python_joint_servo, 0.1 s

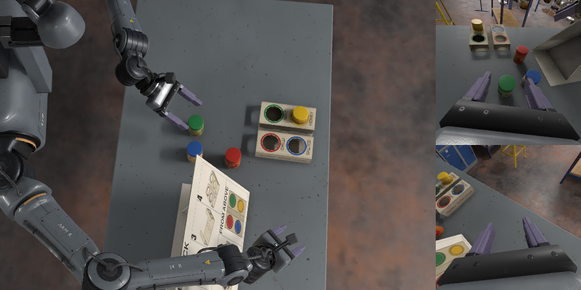R joints 100 52 -120 71 -24 22 -94, 710 -359 115, 56 44 -71, 62 -79 0, 60. L joints 42 42 -71 131 -16 -64 -105, 457 15 96, 74 -40 -54, -48 -88 0, 72. Torso joints 355. Base. Camera 460 -774 1965, 4 35 -94, 100 -4 2
right.servo_j([1.742, 0.911, -2.100, 1.241, -0.419, 0.385, -1.642])
right.gripper.move(0.060)
left.servo_j([0.725, 0.728, -1.234, 2.290, -0.271, -1.120, -1.832])
left.gripper.move(0.072)
torso.move(0.355)
base.move(0.000, 0.000, 0.000)

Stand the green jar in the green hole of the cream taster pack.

left.servo_j([0.746, 0.716, -1.306, 2.234, -0.148, -1.087, -1.911])
